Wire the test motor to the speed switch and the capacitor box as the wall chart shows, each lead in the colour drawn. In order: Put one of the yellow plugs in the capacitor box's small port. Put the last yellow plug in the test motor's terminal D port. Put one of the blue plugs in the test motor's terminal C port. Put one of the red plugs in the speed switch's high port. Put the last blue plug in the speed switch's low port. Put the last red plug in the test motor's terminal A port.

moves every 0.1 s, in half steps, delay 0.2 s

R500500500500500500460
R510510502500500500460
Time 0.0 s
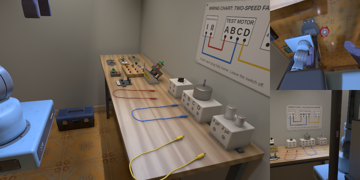C526 R458508331500600500525500403072e383454363

R526526506500498498460
R544542512502496496462
R558556516502494494500
R566566516502494494500
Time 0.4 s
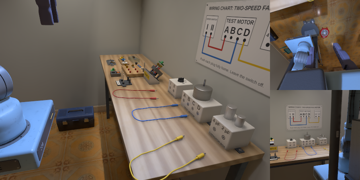C526 R463513332501600500526500404031e387454362

R570570516502494494500
R572572518502494494500
R572572518502494494500
R572570518504496492500
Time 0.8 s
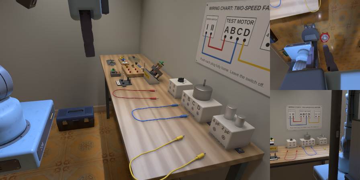C526 R478528336505600502531500405020e401455359

R574572518504496492500
R572570518502494494500
R572572518502494494500
R574572518502494492500
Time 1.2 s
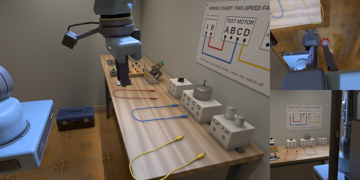C526 R494544340510599505535501406020e418458356

R574572518502494492500
R572570518502494494500
R574572518502494494500
R572570518502494492500
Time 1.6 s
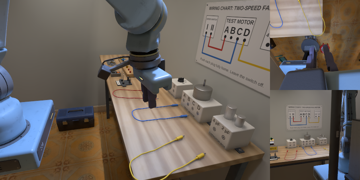C526 R510559344514599507540501408020e436466353

R572572518502494492500
R574572518502494492500
R574572516502494494500
R572570518502494494500
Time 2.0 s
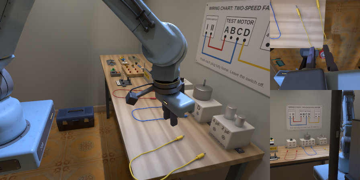C526 R526575347518598509544501410020e453477351

R574572518502494492500
R570570518502494494500
R564564516
R556554514
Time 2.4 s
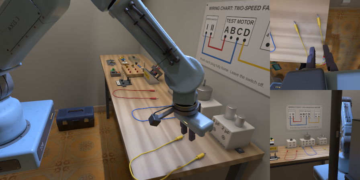C526 R542591351522597512548500412020e467491350

R544542510500500498500
R526524506
R510510502
hold
